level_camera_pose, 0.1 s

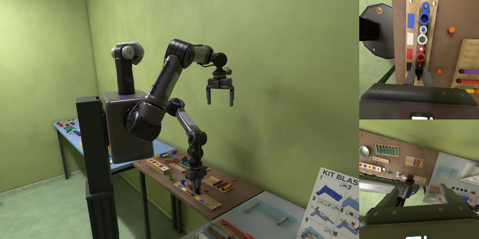R 187 254 1238, 0 100 0, 82 0 -58, 110. L 53 706 1208, 0 100 0, 81 0 59, 19. Base. Camera 741, -1 26 97, 100 5 0
R547564559500600500582500442110 L513676552500600500581500559019 B500500500

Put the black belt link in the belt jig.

L513677552500600500581500559032
